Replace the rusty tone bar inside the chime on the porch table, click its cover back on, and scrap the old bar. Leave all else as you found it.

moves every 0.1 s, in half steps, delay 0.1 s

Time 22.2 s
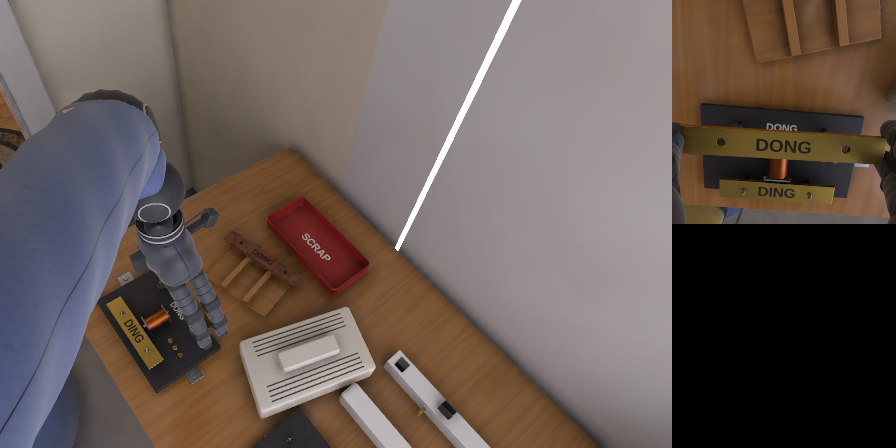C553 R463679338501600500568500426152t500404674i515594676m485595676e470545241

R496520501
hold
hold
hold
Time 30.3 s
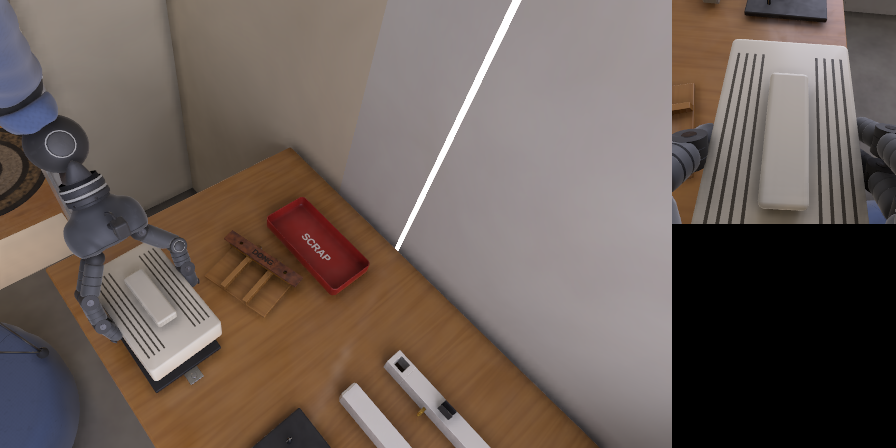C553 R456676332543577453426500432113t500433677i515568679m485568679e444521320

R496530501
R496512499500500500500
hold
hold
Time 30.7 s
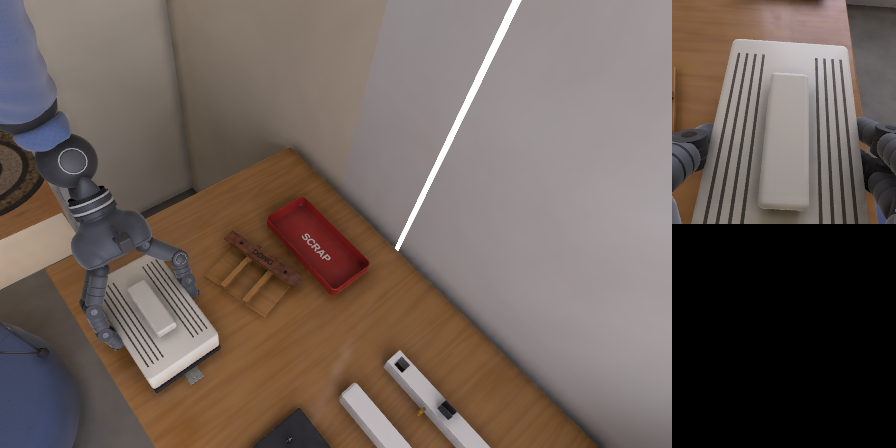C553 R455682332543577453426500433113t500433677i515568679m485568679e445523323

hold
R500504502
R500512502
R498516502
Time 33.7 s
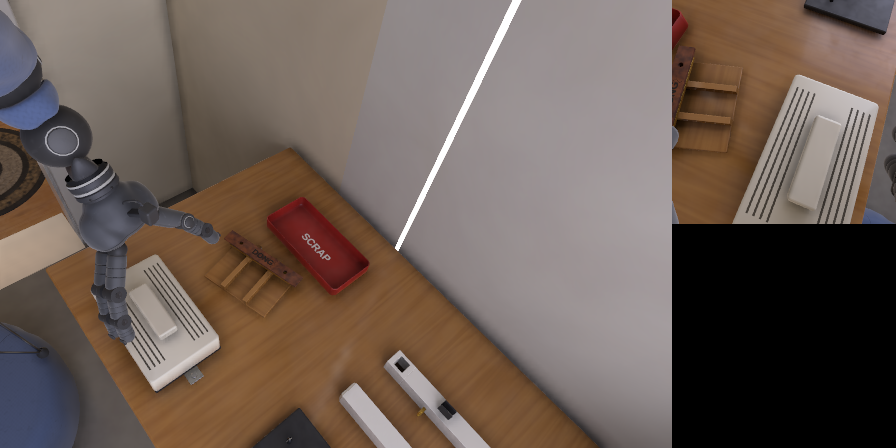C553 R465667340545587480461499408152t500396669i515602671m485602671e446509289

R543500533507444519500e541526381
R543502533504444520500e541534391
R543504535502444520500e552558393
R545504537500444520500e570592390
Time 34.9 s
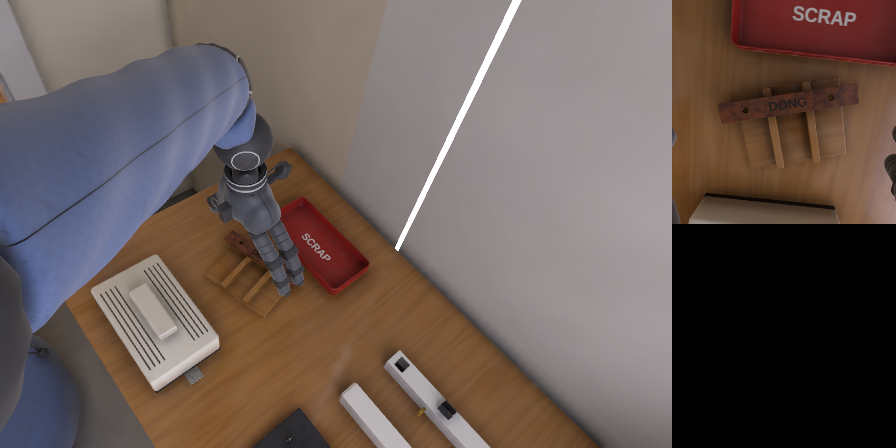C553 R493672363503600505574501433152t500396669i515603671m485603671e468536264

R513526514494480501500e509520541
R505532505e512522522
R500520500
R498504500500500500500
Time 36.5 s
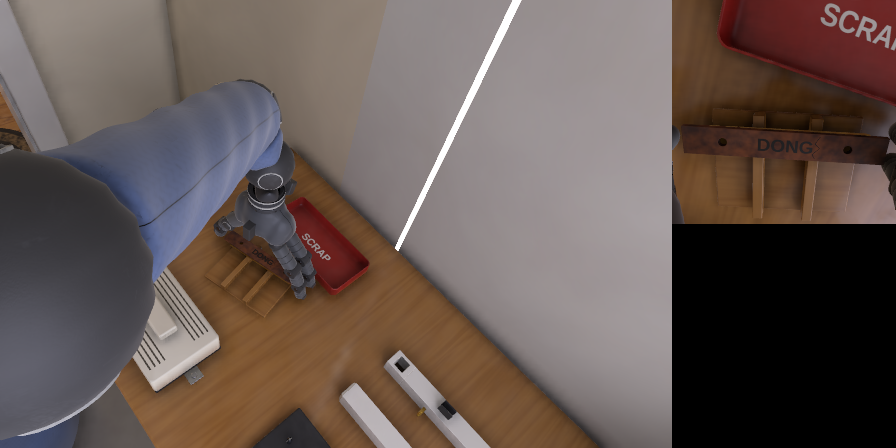C553 R497689366500600500584500446152t500398671i515600672m485600672e473548274

Rt500505503i500496503m500496503
Rt500512506i500488506m500488506
Rt500512505
Rt500501500i500499500m500499500
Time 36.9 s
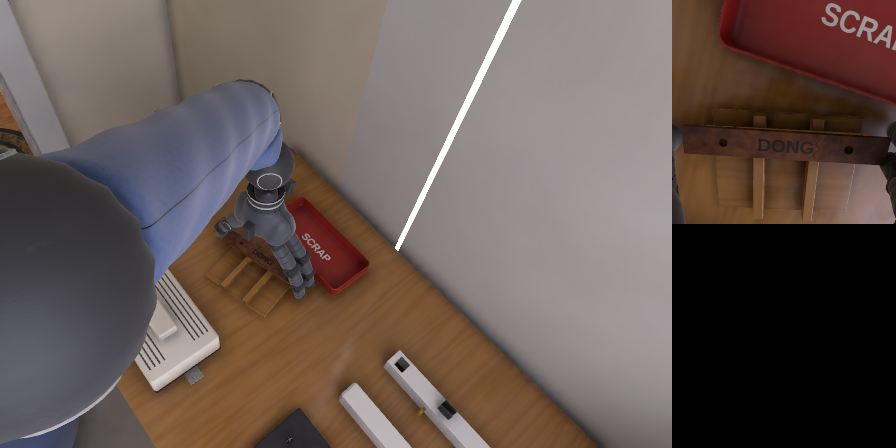C553 R497689366500600500584500446152t500403674i515596675m485596675e473547274

Rt500505502i500497501m500497501
Rt500510504i500493502m500493502
Rt500511505i500492503m500492503
Rt500512505i500490504m500490504
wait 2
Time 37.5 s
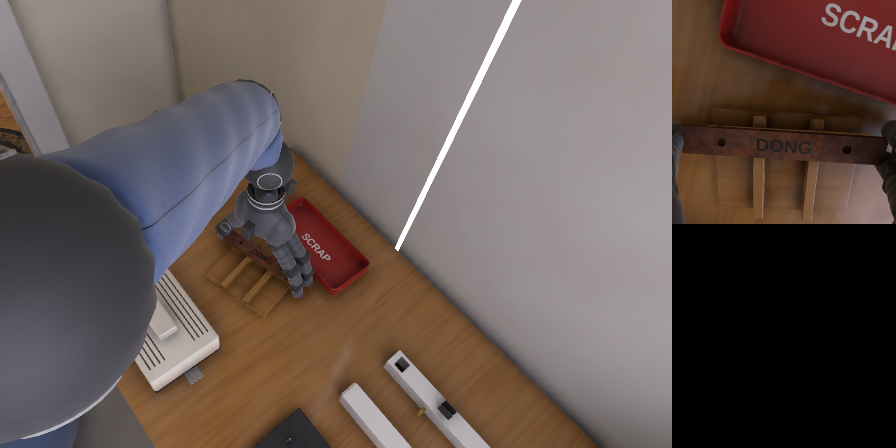C553 R497689366500600500584500446152t500405674i515595675m485595675e473548274

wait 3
R500498498
hold
R498500500
R496500503500500498500
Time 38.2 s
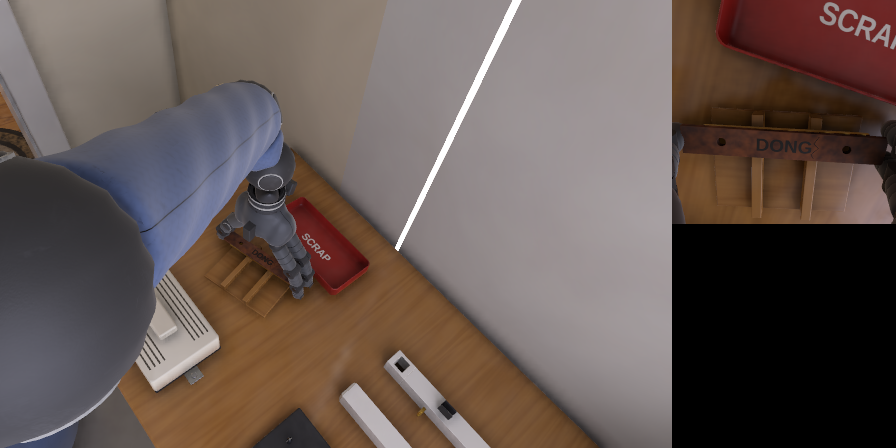C553 R497689366499600500584501446152t500404674i515595675m485595675e473548273

R498496502
R498478500
R500458502
R510438508500504500500
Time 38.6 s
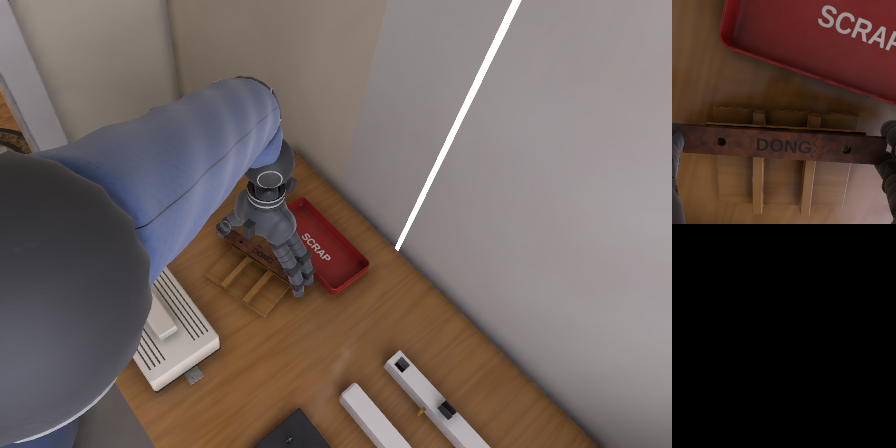C553 R497685366500600500584500446152t500405674i515595675m485595675e472545273

R527430515500510500500
R556446530498518500500
R581472544498524500500
R585488546500524500500
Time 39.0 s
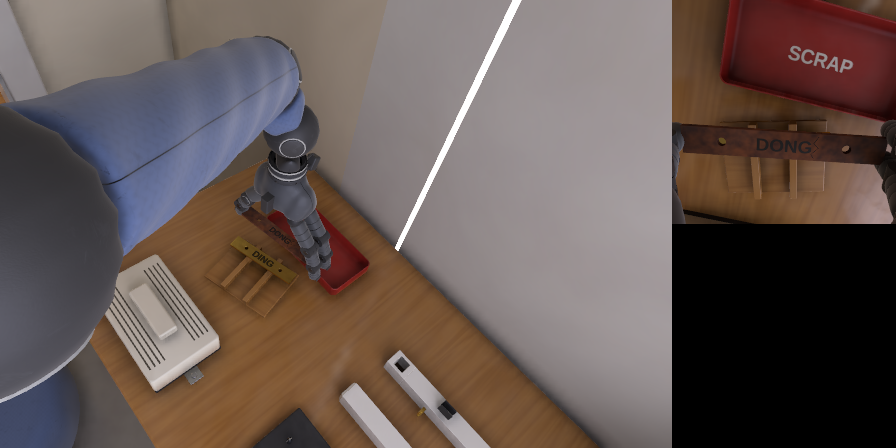C553 R509674372500600500577500436152t500405674i515595675m485595675e471543279

R574490537500520498500
R554488527500516498500
R532492519500510498500
R514496510500504498500
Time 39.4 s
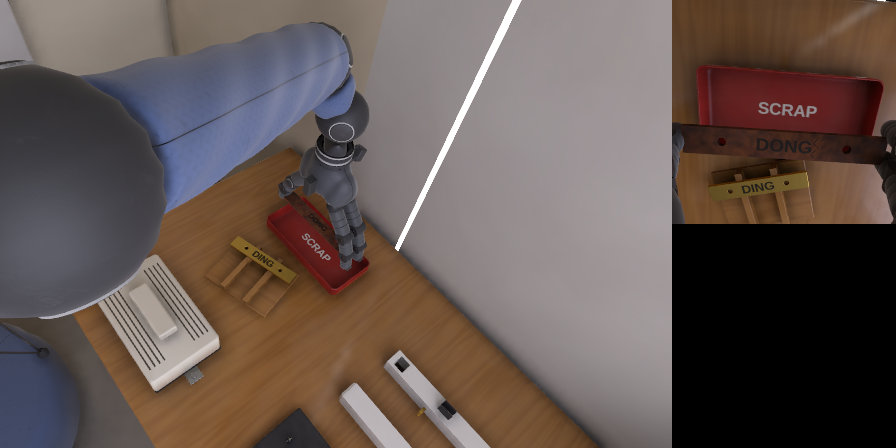C553 R522673378499600500568500427152t500405674i515595675m485595675e472547288

R503496504
hold
R498496500502500498500
R498496500
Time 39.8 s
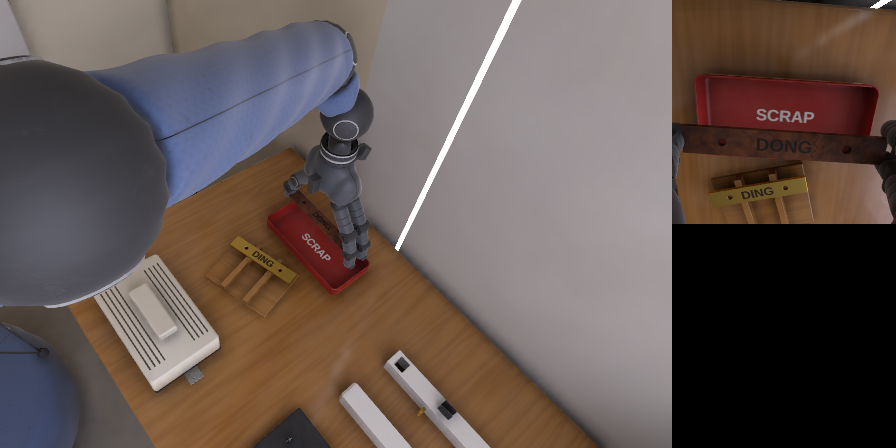C553 R523673379500600500568500427152t500405674i515595675m485595675e472547288

hold
R498498500498500498500
R500506498495500495500
R501516494490500492500
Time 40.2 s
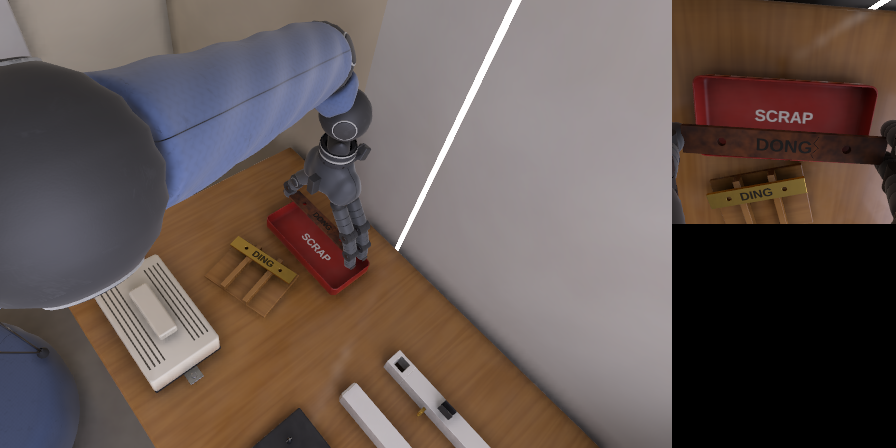C553 R523674378502600499568498427152t500405674i515595675m485595675e471547289

R502526489488500490500e503520530
R500534490488500488500e511536525
R499538494
R498536498496500499500t500509504i500493503m500493503
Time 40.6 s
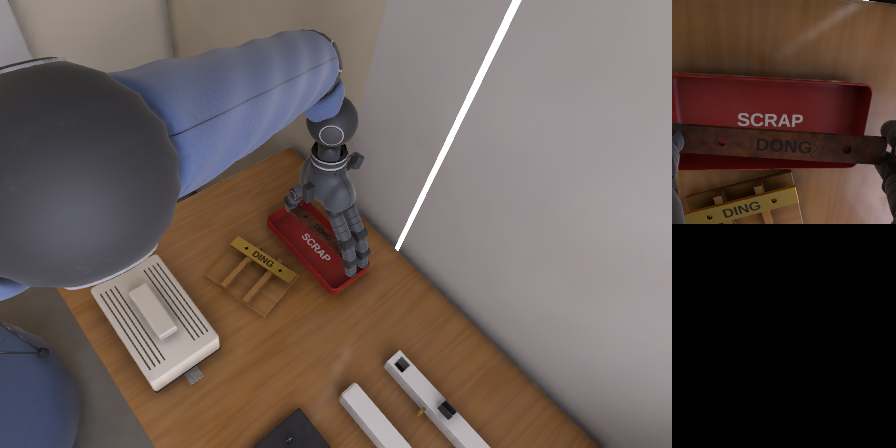C553 R524682376509599491567488427152t500405674i515595675m485595675e473552293

R500522500498500498500t500503501i500498501m500498501
R498512500t500499500i500501500m500501500
R496504501t500498499i500502499m500502499
R498502500t500497498i500503498m500503498
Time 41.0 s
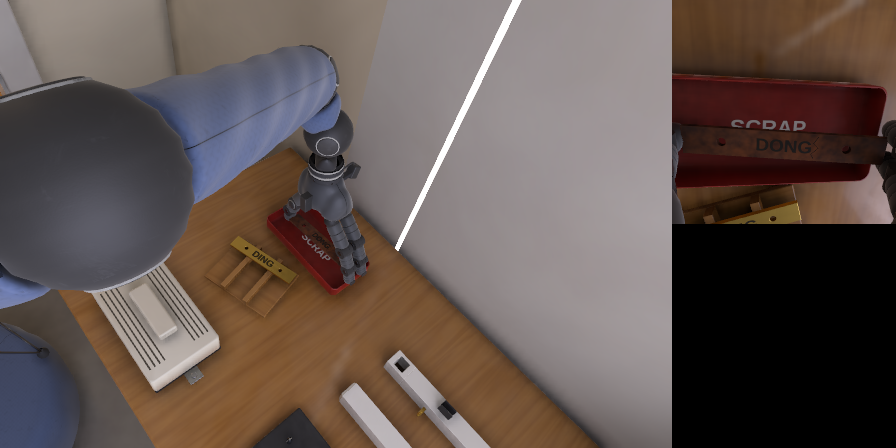C553 R524686376509599490567487427152t500403674i515596675m485596675e473554294

Rt500496497
R498498500
hold
Rt500499500i500501500m500501500
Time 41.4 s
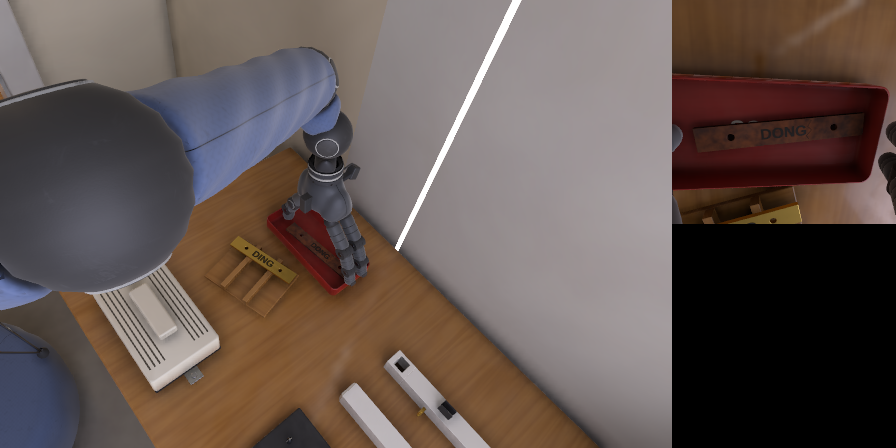C553 R524686376509599490567487427152t500399671i515598673m485598673e473555294

R498494500
R498474500m500501500
R496450501
R494428499506504497500
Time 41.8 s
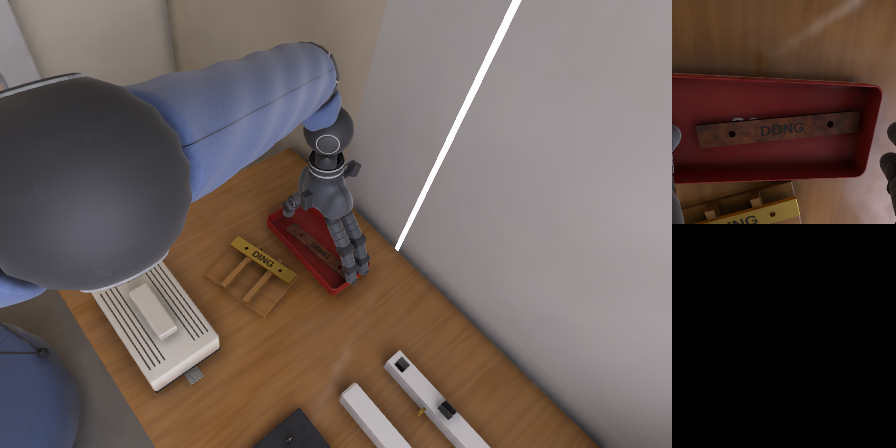C553 R524681376509599490567487427152t500399671i515599673m485600673e472551293

R489418494511510492500
R479430485518518485500
R470454481526526475500
R464464480531530468500
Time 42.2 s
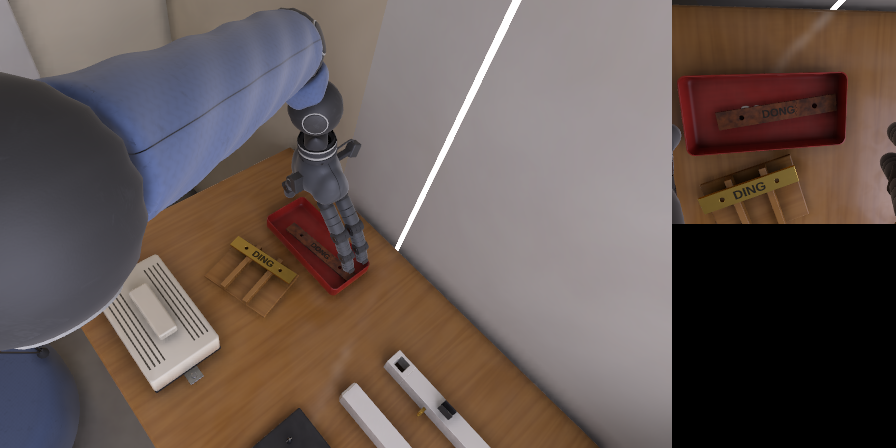C553 R521668374518598499558489419152t500399671i515599673m485600673e471544281

R460460479532532464500
R458462481530532462500
R460464483525530461500e486476470
R467470486518526466500e486474502
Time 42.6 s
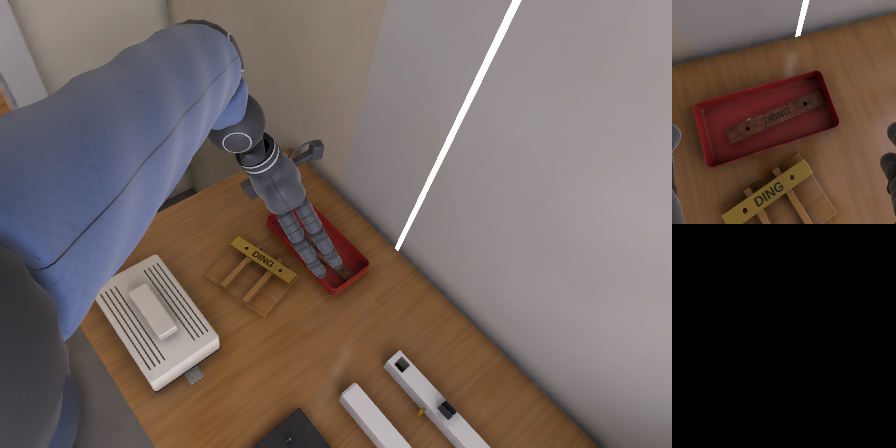C553 R513659369550585514532497405152t500399671i515599673m485600673e469538260

R474476489513520471500
R480484491509514480500
R487488494504508487500
R494492499501504494500
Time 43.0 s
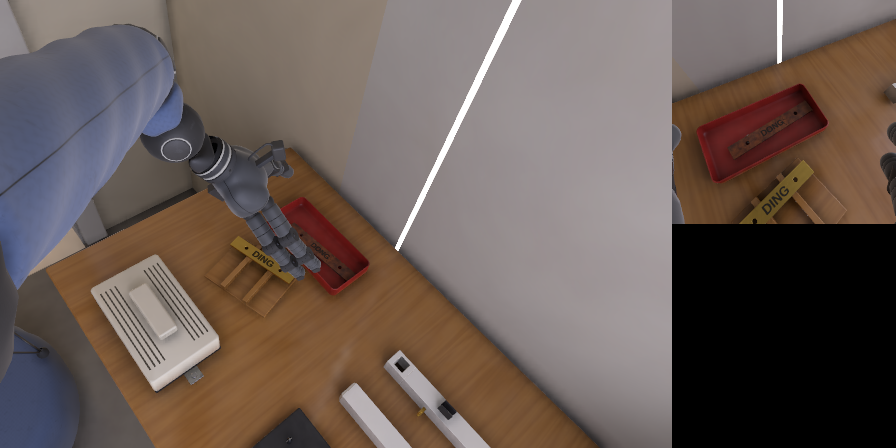C553 R509655367565575514520500402152t500399671i515599673m485600673e466534264

hold
hold
hold
hold
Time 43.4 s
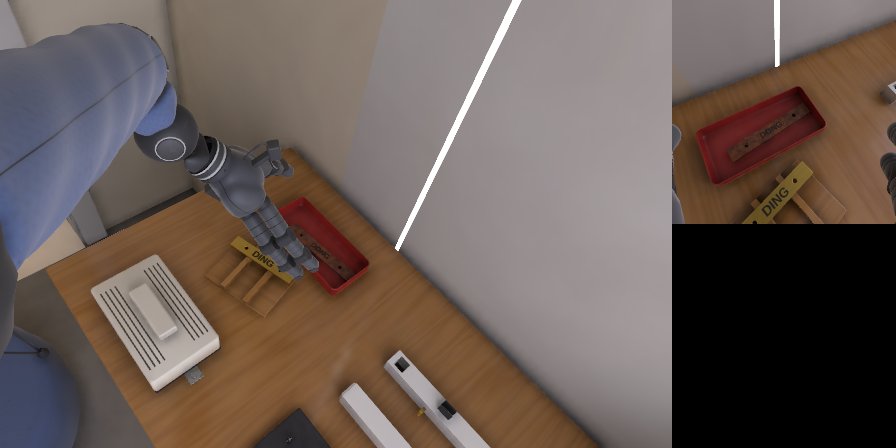C553 R509655367566574513520500402152t500399671i515599673m485600673e466533265

hold
hold
hold
hold
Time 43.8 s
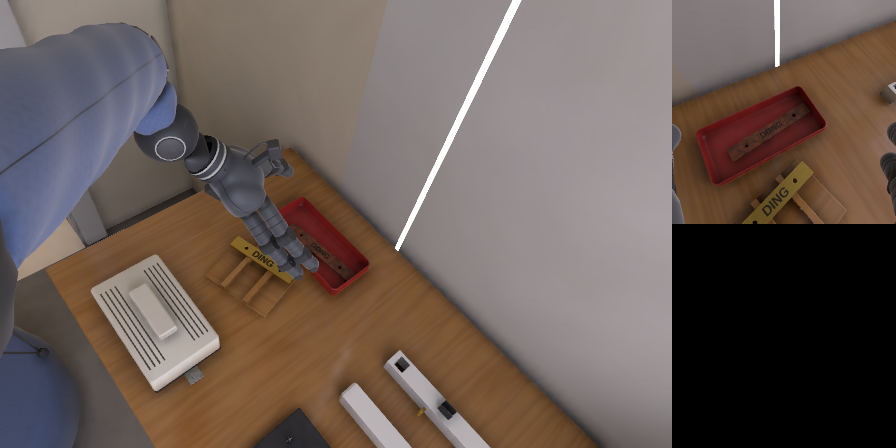C553 R509654367566574513520500402152t500399671i515599673m485600673e466533265

hold
hold
hold
hold
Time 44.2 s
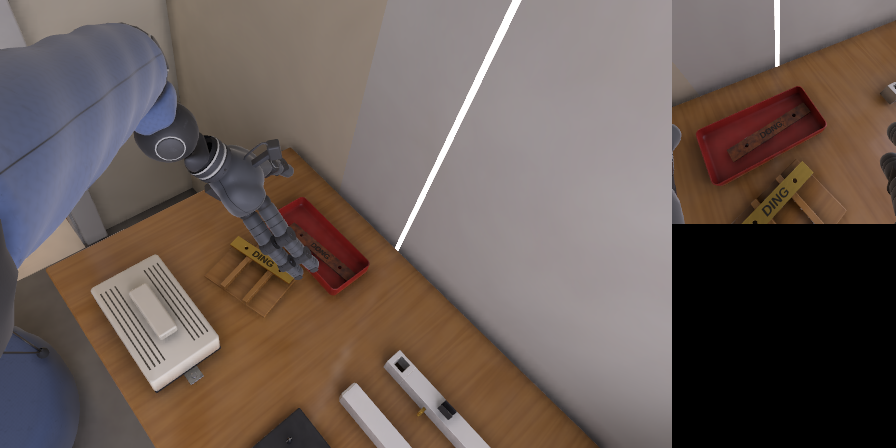C553 R509654367566574513520500402152t500399671i515599673m485600673e466533265

done
